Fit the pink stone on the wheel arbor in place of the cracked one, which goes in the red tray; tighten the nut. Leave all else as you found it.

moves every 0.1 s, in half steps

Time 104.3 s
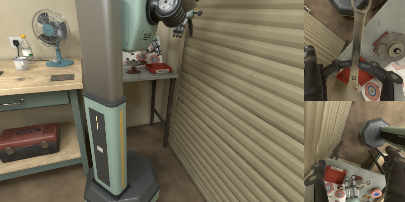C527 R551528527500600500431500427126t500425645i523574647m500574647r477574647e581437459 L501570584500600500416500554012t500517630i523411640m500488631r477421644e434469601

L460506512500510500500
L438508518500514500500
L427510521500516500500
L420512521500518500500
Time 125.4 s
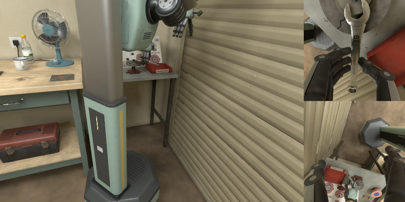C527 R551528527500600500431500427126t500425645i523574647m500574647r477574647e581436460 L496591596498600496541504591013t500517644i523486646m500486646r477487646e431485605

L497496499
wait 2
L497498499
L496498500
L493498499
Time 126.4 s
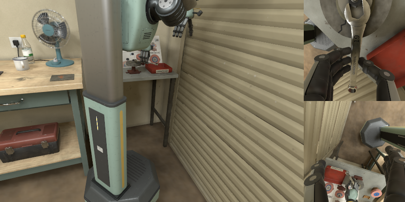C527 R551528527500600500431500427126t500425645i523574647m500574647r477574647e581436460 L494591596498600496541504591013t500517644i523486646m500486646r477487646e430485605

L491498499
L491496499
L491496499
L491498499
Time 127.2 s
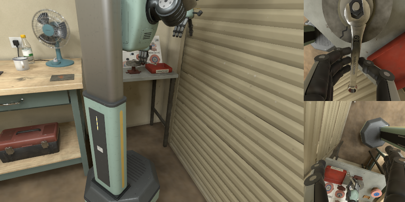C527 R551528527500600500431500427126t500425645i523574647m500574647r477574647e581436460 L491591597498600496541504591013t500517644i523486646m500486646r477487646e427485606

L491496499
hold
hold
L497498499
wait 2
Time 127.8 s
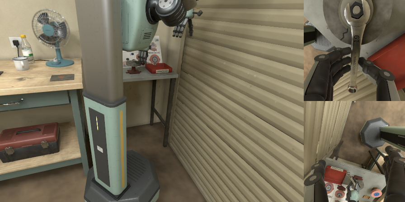C527 R551528527500600500431500427126t500425645i523574647m500574647r477574647e581436460 L490591597498600496541504591013t500517644i523486646m500486646r477487646e426485606

L501498502500496500500
L501498508500488500500
L504498516500478500500
L505496524502470499500
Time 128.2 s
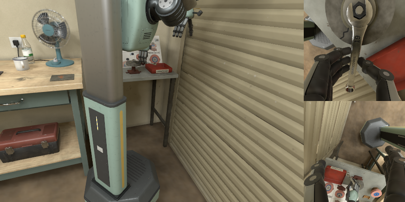C527 R551528526500600500431500427126t500425645i523574647m500574647r477574647e581436460 L490591598498600495531505595013t500515644i523485646m500484647r477483647e426486606

L506496532502466499500t500485493i500509497m500511496r500515494
L507496538502464499500t500487494m500513495r500518493
L504498542502464499500t500488495r500519493
L501498540504464500500t500489495
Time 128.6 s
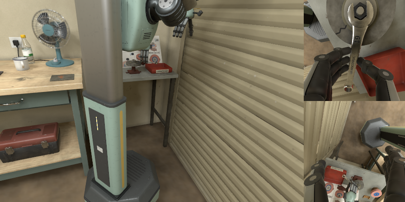C527 R551528526500600500431500427126t500425645i523574647m500574647r477574647e581436460 L491591604499600494506506600013t500514644i523485646m500484647r477482647e425488606

L498496538504462500500
L495496535502462499500m500512496r500516494e494500500
L490498530502464499500i500509497m500510496r500513495e494500500
L491498525502466499500
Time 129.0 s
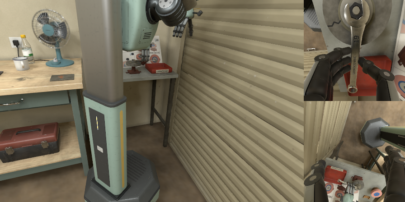C527 R551528527500600500431500427126t500425645i523574647m500574647r477574647e581436460 L491591611500600496482504598013t500517644i523485646m500486646r477487646e424488606

L490498519500472500500t500485494r500510496
L492496512500480500500
L493496505500488500500
L496498500
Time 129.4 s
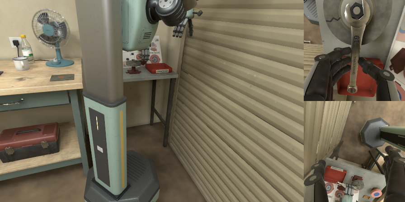C527 R551528527500600500431500427126t500425645i523574647m500574647r477574647e581436460 L490591614501600496466505594013t500517644i523485646m500486646r477486646e422489606

hold
hold
L505498502
L515496509
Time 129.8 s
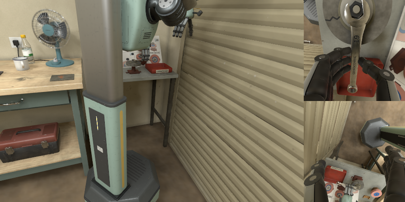C527 R551528527500600500431500427126t500425645i523574647m500574647r477574647e581436460 L491591615501600495466505594013t500517644i523485646m500486646r477487646e423489606

L520494513
L520488513
L516476509
L511464500502498499500
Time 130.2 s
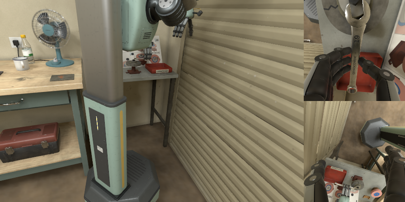C527 R551528527500600500431500427126t500425645i523574647m500574647r477574647e581436460 L495588618501600496466505594013t500517645i523486646m500486646r477486646e427488606

L494466479502488499500
L470476458501476502500e468490500
L444482458501464502500e455478496
L427484469501456502500e433476495
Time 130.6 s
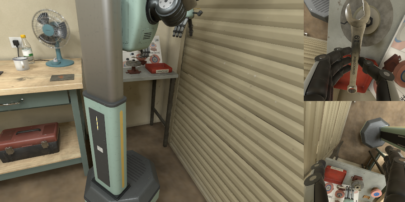C527 R551528527500600500431500427126t500425645i523574647m500574647r477574647e581436460 L487583611501600497447503585013t500517645i523486646m500486646r477486646e420485606

L413484483501448502500e417492492
L405488493499440503500e411506488
L406492501499436503500e416510484
L411494508501434504500e419510481
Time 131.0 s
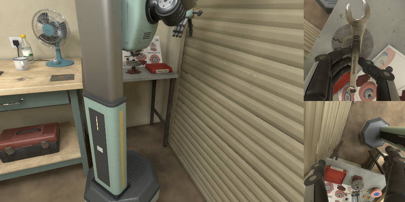C527 R550528527500600500431500427126t500425645i523574647m500574647r477574647e581436460 L466581610501600497415502552013t500517645i523486646m500486646r477486646e400485603

L418496509501434504500m500508497e429512479
L420500511501434504500e430514476
L425500513501434502500e436514474
L426502515501434502500e439514473
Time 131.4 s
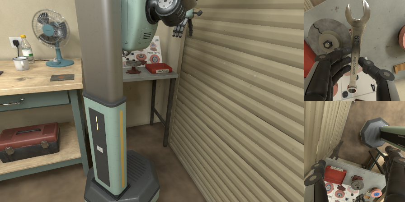C527 R551528527500600500431500427126t500425645i523574647m500574647r477574647e581436460 L449582614501600498400501503013t500517645i523486646m500486646r477486646e383488597

L426502519503436503500
L428504520503436503500
L430506519503434501500
L431508521503434501500
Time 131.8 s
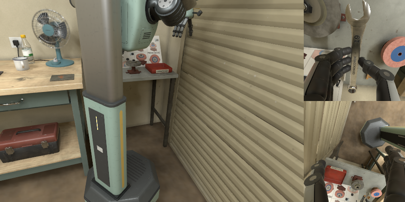C527 R550528527500600500431500427126t500425645i523574647m500574647r477574647e581436460 L433583619500600500411500454013t500517645i523486646m500486646r477486646e371492590

L432508523503436501500
L431510526503434501500
L431514528503434501500
L431516528503436501500
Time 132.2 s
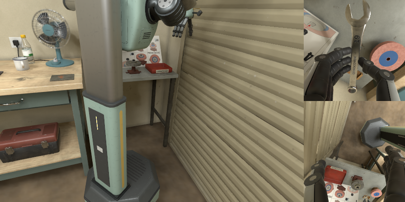C527 R550528527500600500431500427126t500425645i523574647m500574647r477574647e581436460 L418587626499600501444501417013t500517645i523486646m500486646r477486646e363495583

L431518532503436501500
L428522535504434500500
L428528540504434499500
L431534543504438499500
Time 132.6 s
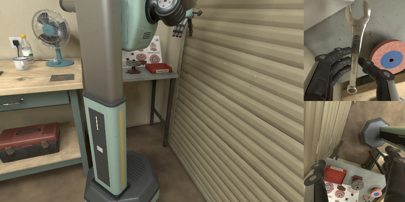C527 R550528527500600500431500427126t500425645i523574647m500574647r477574647e581436460 L402593635500600502491502400013t500517645i523486646m500486646r477486646e359498579

L438536544504446500500
L445538541504452500500
L456538539503462501500
L465534536503470501500
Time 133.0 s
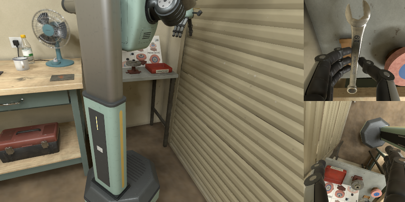C527 R550528527500600500431500427126t500425645i523574647m500574647r477574647e581436460 L392601643499600503522503402013t500517645i523486646m500486646r477486646e361499582

L476528525504480499500
L486520512502490499500
L493508503503496501500
L499500498
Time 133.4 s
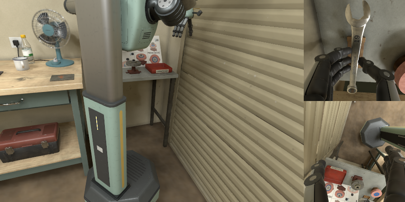C527 R550528527500600500431500427126t500425645i523574647m500574647r477574647e581436460 L388607647499600504532504405013t500517645i523486646m500486646r477486646e363500584

hold
L501496497500500500500
L501496497
L501498497
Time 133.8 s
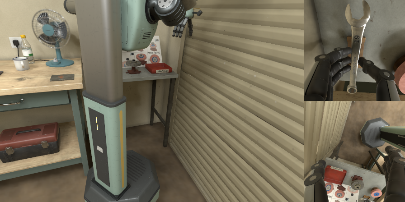C527 R550528527500600500431500427126t500425645i523574647m500574647r477574647e581436460 L388607647499600504532504405013t500517645i523486646m500486646r477486646e363500584

L501506497500498500500e507496508
L502516495502496499500e507498508
L502518495502496499500
L500518496
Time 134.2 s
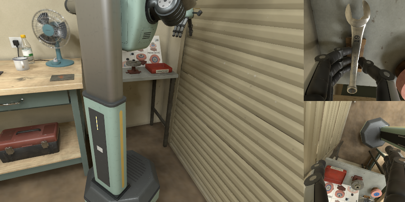C527 R550528527500600500431500427126t500425645i523574647m500574647r477574647e581436460 L388611647499600504534504406013t500517645i523486646m500486646r477486646e364500585

L501512497
L501510497t500488495i500506497m500505498r500507497
Lt500496498i500502499m500502499r500502499
Lt500501500i500499500m500499500r500499500
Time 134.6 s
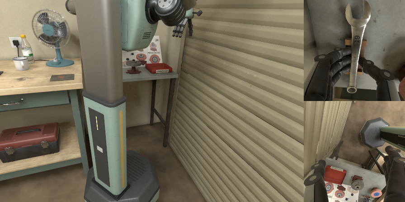C527 R550528527500600500431500427126t500425645i523574647m500574647r477574647e581436460 L388613647499600504534504406015t500518645i523485646m500485646r477486646e365501586

hold
Lt500501500i500499500m500499500
Li500499500m500499500r500499500
Lt500503500i500497500m500497500r500497500
Lt500505500i500495500m500495500r500494500
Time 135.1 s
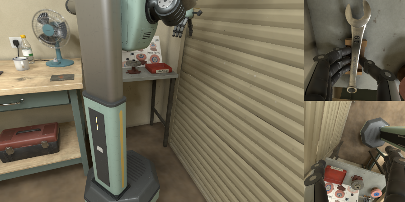C527 R550528527500600500431500427126t500425645i523574647m500574647r477574647e581436460 L388613647499600504534504406019t500519645i523483646m500483646r477484646e365501586

Li500495500
Lm500497500
Lt500501500
Lm500499500r500499500
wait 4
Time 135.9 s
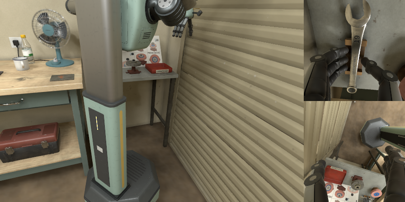C527 R550528527500600500431500427126t500425645i523574647m500574647r477574647e581436460 L388613647499600504534504406028t500524645i523478646m500479646r477478646e365501585

L502498495
hold
hold
hold
L503474497
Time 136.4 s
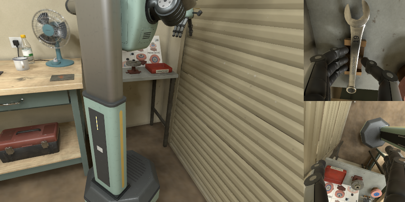C527 R550528527500600500431500427126t500425645i523574647m500574647r477574647e581436460 L388613647499600504534504406028t500524645i523478646m500479646r477478646e365501585

L506454493500502500500t500502500i500498500m500497500r500498500
L515458490500514500500
L524472484498530501500
L534478482498546501500
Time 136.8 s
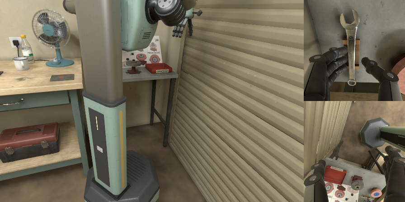C527 R550528527500600500431500427126t500425645i523574647m500574647r477574647e581436460 L391605645499600504523504403032t500525645i523477646m500476646r477477647e362499583

L541480479499560503500
L544480476497572503500
L546478475497582503500
L544478476497586503500e507490508
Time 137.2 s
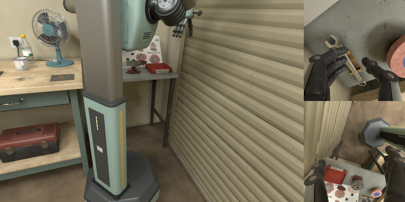C527 R550528527500600500431500427126t500425645i523574647m500574647r477574647e581436460 L401601641499600504470503405032t500525645i523477646m500476646r477476647e363498583

L542478477496588501500e509488507
L540480477496590501500e510490509
L539482478497590503500e511492511
L537482479497590503500e513490512
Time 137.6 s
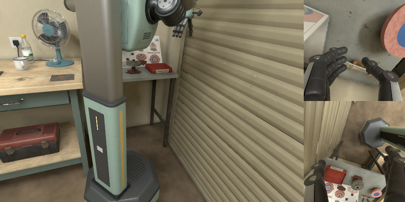C527 R550528527500600500431500427126t500425645i523574647m500574647r477574647e581436460 L409598637499600503421501438032t500525645i523477646m500476646r477476647e364496585

L537484479496590501500
L537484479498590501500
L535484479498588501500
L535482479496590501500
